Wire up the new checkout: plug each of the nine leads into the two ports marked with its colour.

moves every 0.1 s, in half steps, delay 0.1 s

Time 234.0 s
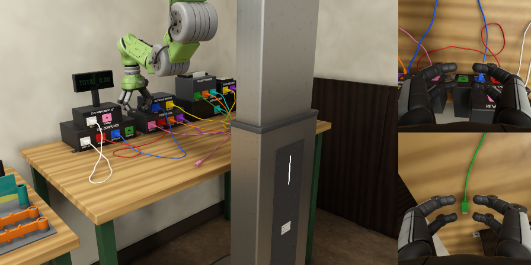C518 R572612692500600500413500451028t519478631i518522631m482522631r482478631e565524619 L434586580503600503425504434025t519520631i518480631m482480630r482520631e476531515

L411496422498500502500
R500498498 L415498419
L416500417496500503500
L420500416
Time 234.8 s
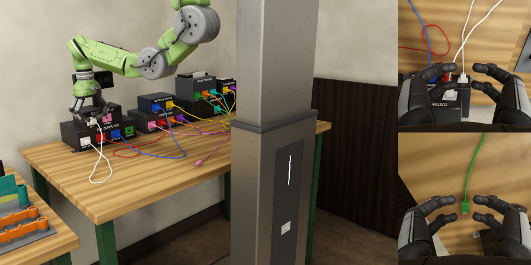C518 R572612692500600500413500451028t519478631i518522631m482522631r482478631e565524619 L399585546502600502425502434024t519520631i518480631m482480630r482520631e468531511

L467500425498500502500
L479500445
L490500469
hold
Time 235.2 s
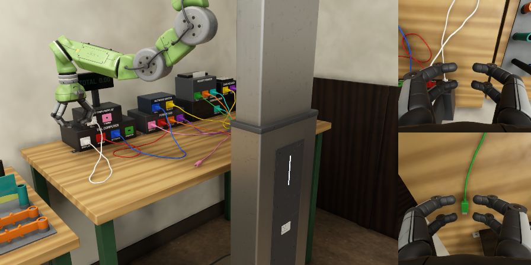C518 R572612691500600500413500451028t519478631i518522631m482522631r482478631e565524619 L392585530501600501425501434024t519520631i518480631m482480630r482520631e465532508

hold
hold
R499518496500504500500e500488510 Le500488500
R499536496502506500500t500503500i500497500m500497500r500503500
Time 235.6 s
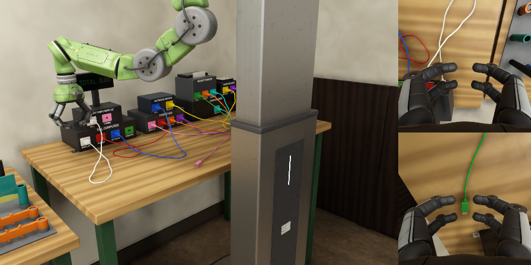C518 R572612692500600500413500451028t519478631i518522631m482522631r482478631e565524619 L392585529500600501425501434024t519520631i518480631m482480630r482520631e465532508

R499542496t500506497i500491496m500491496r500508496
R499540496500502500500t500502500i500498500m500498500r500502500
R500526498t500505497i500491496m500491496r500509496
R502516498t500499501i500503502m500502502r500498502
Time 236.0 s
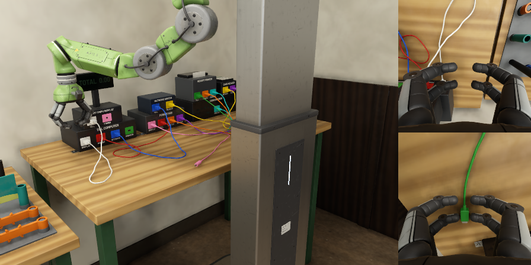C518 R572621691500600500411500454018t519482629i518516629m482517629r482483629e566523623 L392585529500600500425500434024t519520631i518480631m482480630r482520631e465530508

R502508498
Rm500504502r500496503
Rt500498502m500504502r500496502
R499504496t500502501i500499501m500499501r500501501
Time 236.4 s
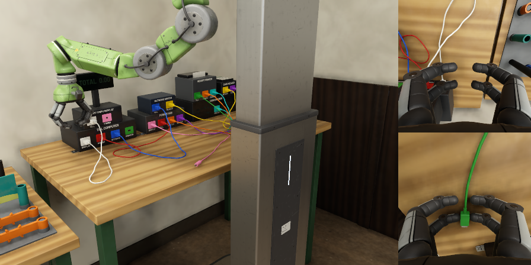C518 R572623692500600500411500454019t519482630i518517630m482517630r482483630e566522624 L392585529500600501425500434024t519520631i518480631m482480630r482520631e465530508

Rt500505501i500496501m500496501r500504501
hold
Rt500504500i500495500m500495500r500505500
Rt500503500i500495500m500501500r500500499
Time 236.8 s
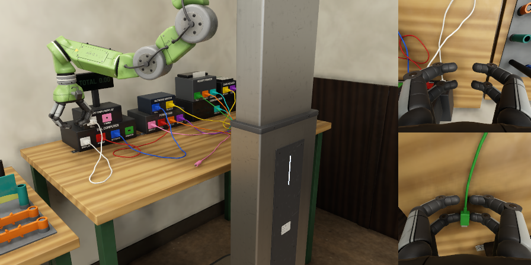C518 R572622692500600500411500454013t519486631i518515630m482516631r482484631e566522624 L391586529500600501425501434024t519520631i518480631m482480630r482520631e465530508

Rt500503500i500495500m500501500r500499500
Rt500503500i500495500
Rt500503500
Rt500503501i500496501
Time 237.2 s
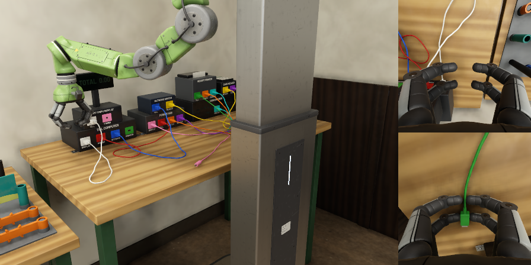C518 R572623692500600500411500454004t519490630i518510630m482516630r482484630e566522624 L391586529500600501425500434024t519520631i518480631m482480630r482520631e465530508

Rt500503501i500496501
Rt500503500i500495500
Rt500504500i500495500
Ri500497500
Rt500504497i500491495m500491496r500509496
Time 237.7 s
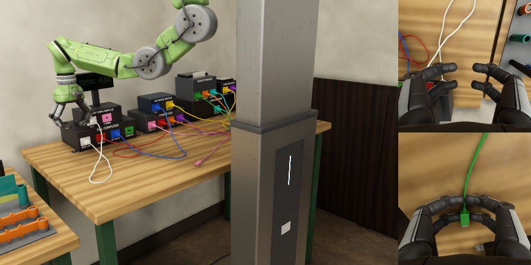C518 R572622692500600500411500454000t519492631i518508631m482516631r482484631e566522625 L391586529500600501425501434024t519520631i518480631m482480630r482520631e465530508

Rt500515487i500475480m500475483r500525483
Rt500524477i500465464m500465468r500535468
R501502496t500525476i500464461m500464465r500537464
R501498496t499523479i500467464r500537465
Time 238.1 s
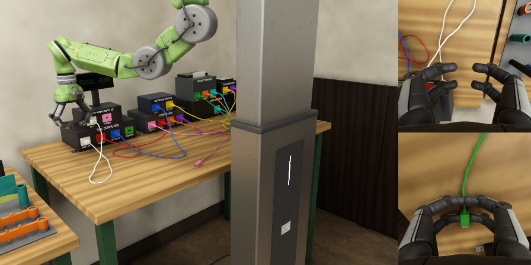C518 R572623692500600500411500454000t520495628i518503628m482514629r482486629e566522625 L391586529500600500425500434024t519520631i518480631m482480630r482520631e465530508

R501492496i500467465
R501480496
R500470498
R500466498
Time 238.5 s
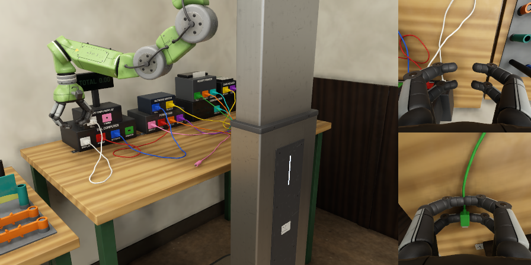C518 R572620691500600500411500454000t517495629i518504628m482514629r482486629e566523623 L392585529500600500425500434024t519520631i518480631m482480630r482520631e465530508

R499466496
R500478498
hold
hold
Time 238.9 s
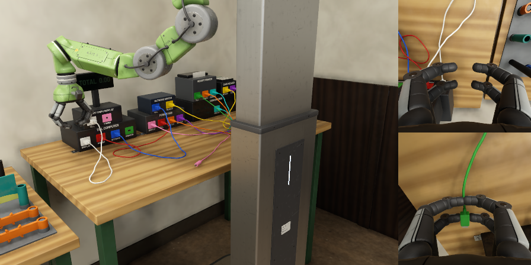C518 R572615691500600500411500454000t517495629i518504628m482514629r482486629e565523620 L392585529500600500425500434024t519520631i518480631m482480630r482520631e465530508

R502474498
R502444498
R502414498
R499396494
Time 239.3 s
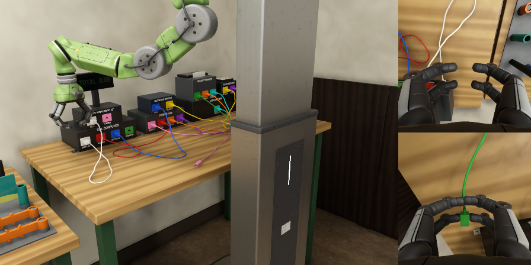C518 R572608692500600500411500454000t517495629i518504628m482514629r482486629e565522618 L392585529500600500425500434024t519520631i518480631m482480630r482520631e465530508

R497388486
R495394474498498500500
R484426448498494500500
R466462423498492500500
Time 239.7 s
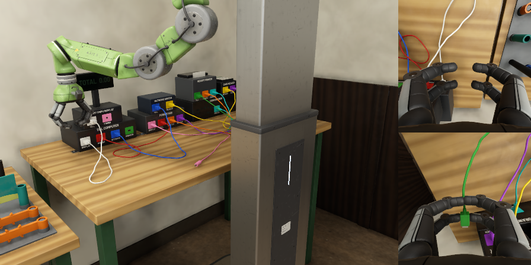C518 R571585688500600501412501453000t517495629i518504628m482514629r482486629e565518612 L392585529500600500425500434024t519520631i518480631m482480630r482520631e465530508

R439488416498492500500e476518421
R418498425498492500500e474516432
R404504436498492500500e475512444
R399504445498492500500
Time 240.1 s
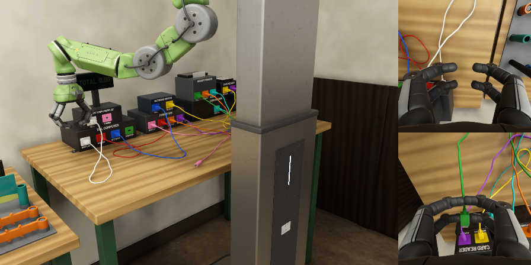C518 R558583672501600501415501448000t517495629i518504628m482514629r482486629e560520596 L392585529500600500425500434024t519520631i518480631m482480630r482520631e465530508

R400506447498492502500
R400504447498492502500
R399504445498492502500
R399504445498492502500
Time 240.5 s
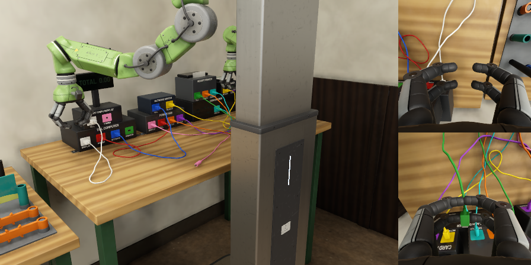C518 R536583660501600501418501443000t517495629i518504628m482514629r482486629e556521586 L391586529500600500425500434024t519520631i518480631m482480630r482520631e465530508

R399504445498492502500
R401502442498492500500
R409500432498492502500
R421500422498492502500
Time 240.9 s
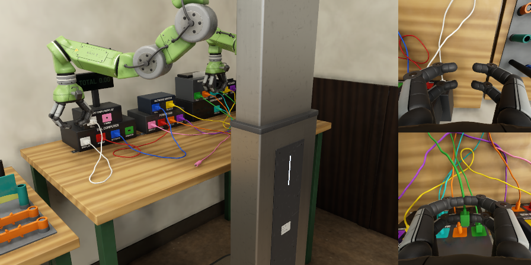C518 R515584648501600501421501438000t517495629i518504628m482514629r482486629e553520581 L391586529500600500425500434024t519520631i518480631m482480630r482520631e465530508

R444496411498492502500
R466492409498494502500
R485492423498496502500e525502460
R497496444e521512471 Le498500500
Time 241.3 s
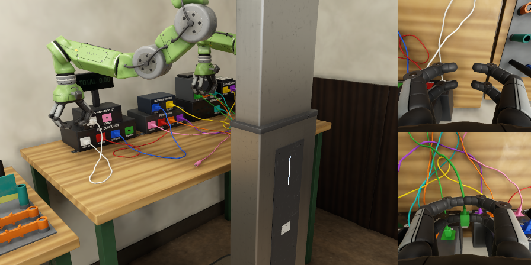C518 R505582630500600501424501435000t517495629i518504628m482514629r482486629e555519573 L391586529500600500425501434024t519520631i518480631m482480630r482520631e465530508

R502500469498498500500e511510485
hold
R500500500
hold
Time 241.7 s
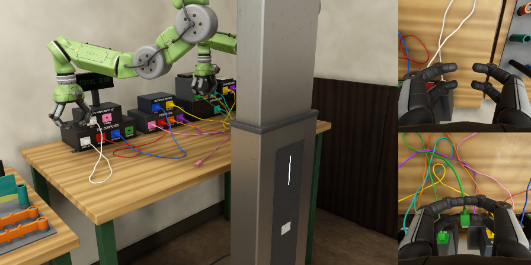C518 R504582625500600500425500434000t517495629i518504628m482514629r482486629e558521569 L391586529500600500425501434024t519520631i518480631m482480630r482520631e465530508

hold
hold
B500501500
B499502500
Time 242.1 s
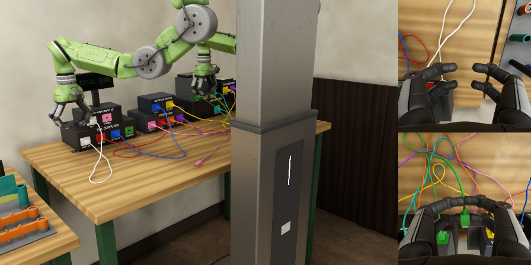C518 R504582625500600500425500434000t517495629i518504628m482514629r482486629e558521569 L391586529500600501425501434024t519520631i518480631m482480630r482520631e465530508

B499504500
B499506500
B498507500
B498508500
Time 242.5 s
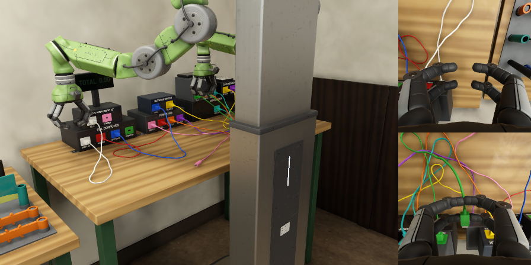C518 R503582624500600500425500434000t517495629i518504628m482514629r482486629e557521568 L390585527500600500425500434024t519520631i518480631m482480630r482520631e464530507

B498509500
B498509500
B497509500
B497510500
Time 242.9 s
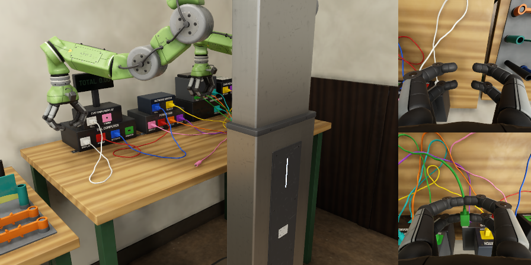C518 R501582620500600500425500434000t517495629i518504628m482514629r482486629e555521565 L388586524500600501425501434024t519520631i518480631m482480630r482520631e462530504

B497510500
B498510500
B498509500
B498508500
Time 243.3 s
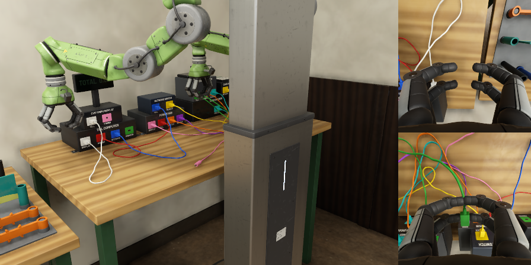C518 R498582617500600500425500434000t517495629i518504628m482514629r482486629e552521561 L385585520500600501425501434024t519520631i518480631m482480630r482520631e460530500

B498506500
B499505500
B499504500
hold
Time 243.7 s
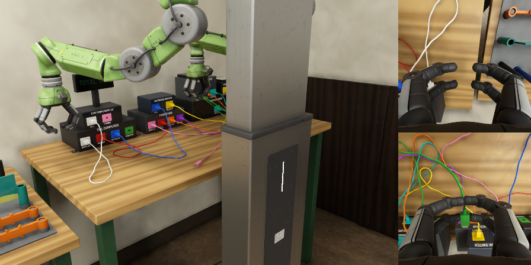C518 R497582614500600500425500434000t517495629i518504628m482514629r482486629e550521559 L384586518500600501425501434024t519520631i518480631m482480630r482520631e458530498

hold
B500501500
B499503500
B499505500
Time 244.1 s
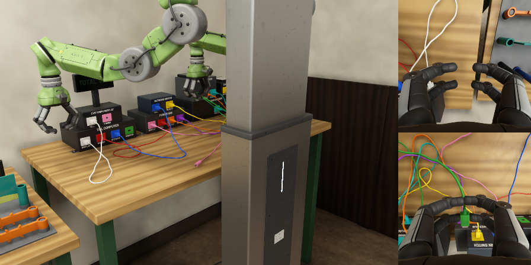C518 R497582614500600500425500434000t517495629i518504628m482514629r482486629e550521558 L384586518500600500425500434024t519520631i518480631m482480630r482520631e458530497

B498506500
B498507500
B498508500
B498509500
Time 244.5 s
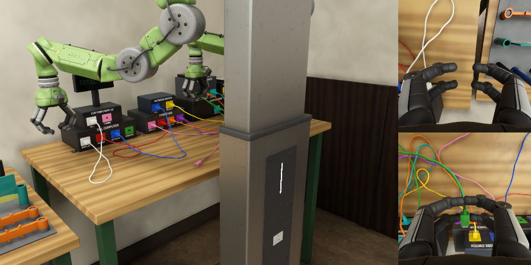C518 R495582612500600500425500434000t517495629i518504628m482514629r482486629e549521556 L382586515500600501425500434024t519520631i518480631m482480630r482520631e456530495

B498509500
B497510500
B497510500
B497510499
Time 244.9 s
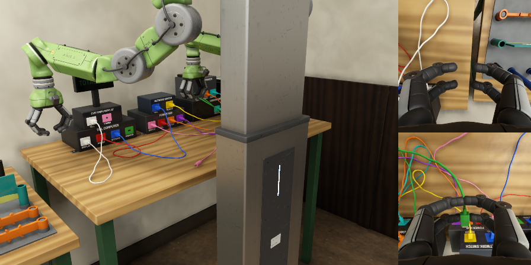C518 R493582608500600500425500434000t517495629i518504628m482514629r482486629e546521553 L380586512500600500425500434024t519520631i518480631m482480630r482520631e454530492

B498509499
B498509500
B498508501
B498507500
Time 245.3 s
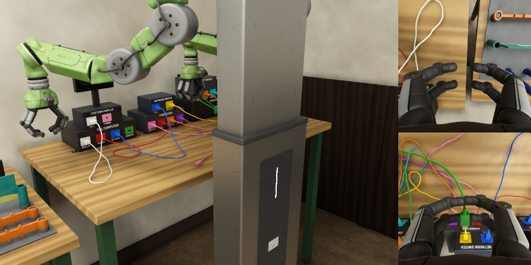C518 R490582605500600500425500434000t517495629i518504628m482514629r482486629e544521550 L377586509500600501425501434024t519520631i518480631m482480630r482520631e451530488

B499505500
B499504500
hold
hold
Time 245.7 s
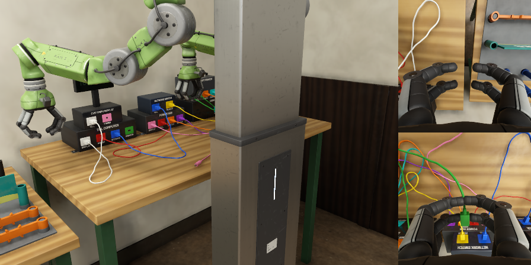C518 R489582603500600500425500434000t517495629i518504628m482514629r482486629e542521548 L376586507500600501425501434024t519520631i518480631m482480630r482520631e450530486

B500501500
B500502500
hold
hold
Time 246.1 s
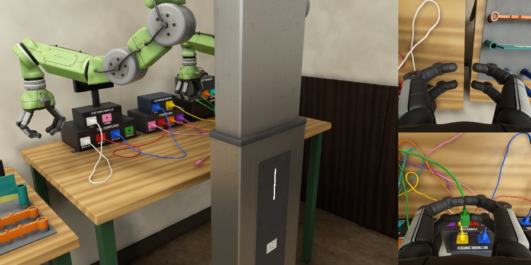C518 R489582603500600500425500434000t517495629i518504628m482514629r482486629e542521547 L376585507500600500425500434024t519520631i518480631m482480630r482520631e450530486

hold
hold
hold
R483510487
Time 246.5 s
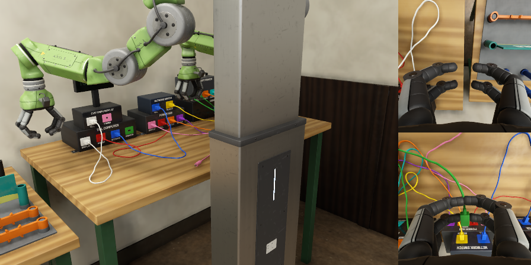C518 R489582603500600500425500434000t517495629i518504628m482514629r482486629e542521547 L376586506500600501425501434024t519520631i518480631m482480630r482520631e449530486

R460520473
R439534461
R426546454
R418552449
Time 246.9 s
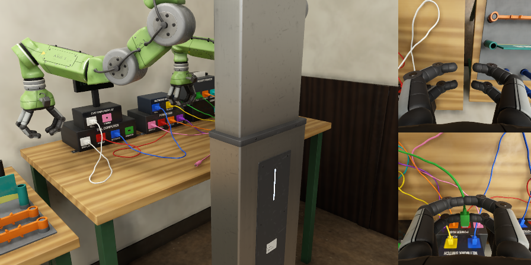C518 R479588596501600500425501434000t517495629i518504628m482514629r482486629e540522548 L376586507500600500425500434024t519520631i518480631m482480630r482520631e449530486

R420554449
R420556449
R419556451
R413556464
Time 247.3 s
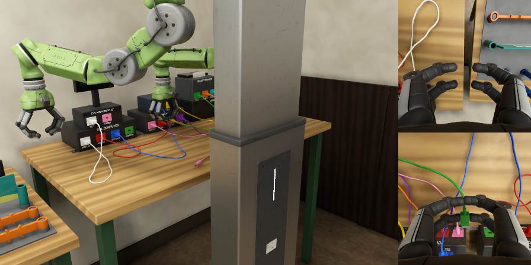C518 R461600586501600500425501434000t517495629i518504628m482514629r482486629e531525552 L376586507500600500425500434024t519520631i518480631m482480630r482520631e450530486

R410554477
R414546499
R422538518
R440526524
